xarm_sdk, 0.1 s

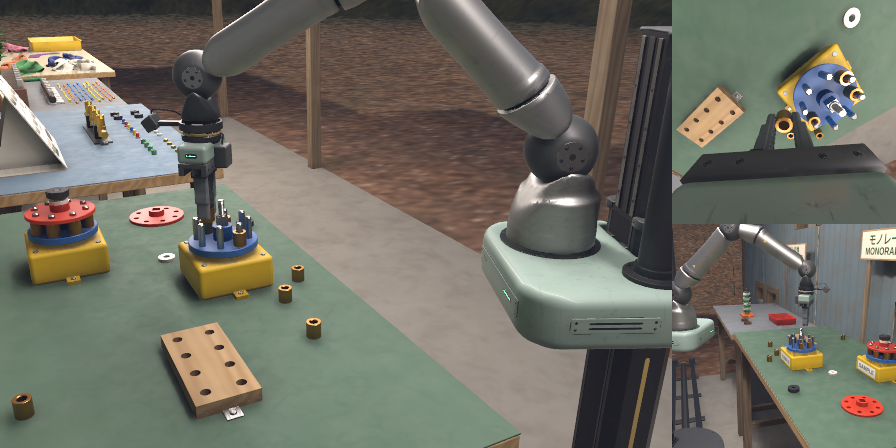R 625 -18 169, 1 0 -100, -15 -99 0, 22. Base. Camera 434 1013 527, -3 -94 -35, -100 3 0
arm.set_servo_cartesian([625.1, -17.9, 169.2, -179.9, -0.3, -8.6])
arm.set_gripper_position(173)
base.move(0.0, 0.0, 0.0)

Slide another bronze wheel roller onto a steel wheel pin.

arm.set_servo_cartesian([612.3, -50.4, 162.2, -180.1, -0.2, -8.7])
arm.set_gripper_position(0)
